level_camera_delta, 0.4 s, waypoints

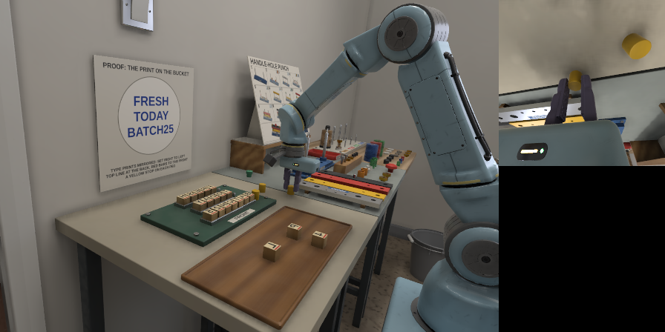R 131 262 822, 0 100 0, -84 0 54, 19. Camera 291, 2 25 97, 100 -8 0

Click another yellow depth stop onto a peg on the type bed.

R480458491500500500498
